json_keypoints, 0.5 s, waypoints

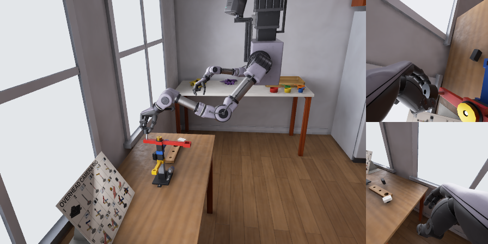R 459 -352 299, -8 46 -88, 99 17 0, 48, tips 15 16 124, 23 78 126, 5 79 125, -11 40 66, -27 38 59. L 653 457 323, 23 36 -91, -85 53 -1, 32, tips 15 -25 124, 23 -71 126, 5 -71 125, -12 -43 55, -28 -40 51. Base. Camera 178 1701 897, 19 -90 -38, -98 -19 -5
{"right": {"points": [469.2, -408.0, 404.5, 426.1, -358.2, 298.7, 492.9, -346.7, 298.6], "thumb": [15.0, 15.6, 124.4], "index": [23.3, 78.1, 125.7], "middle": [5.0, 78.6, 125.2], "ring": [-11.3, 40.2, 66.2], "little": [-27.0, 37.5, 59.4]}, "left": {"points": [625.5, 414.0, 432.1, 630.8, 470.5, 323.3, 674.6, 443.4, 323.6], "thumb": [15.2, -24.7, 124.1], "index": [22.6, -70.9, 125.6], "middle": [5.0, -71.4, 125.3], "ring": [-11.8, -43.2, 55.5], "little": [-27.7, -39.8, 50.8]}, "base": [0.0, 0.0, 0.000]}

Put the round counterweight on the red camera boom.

{"right": {"points": [469.1, -407.9, 404.5, 426.0, -358.1, 298.7, 492.9, -346.6, 298.5], "thumb": [15.1, 15.5, 124.4], "index": [23.8, 78.1, 125.7], "ring": [-11.4, 40.3, 65.6], "little": [-27.4, 37.9, 59.0]}, "left": {"points": [628.8, 419.4, 423.9, 640.0, 468.6, 313.5, 670.5, 449.3, 313.9], "thumb": [16.9, -43.2, 119.2], "index": [21.6, -60.0, 122.7], "middle": [5.0, -62.4, 122.3], "ring": [-11.6, -43.3, 55.5], "little": [-27.4, -39.7, 51.1]}, "base": [0.2, 0.1, 0.000]}
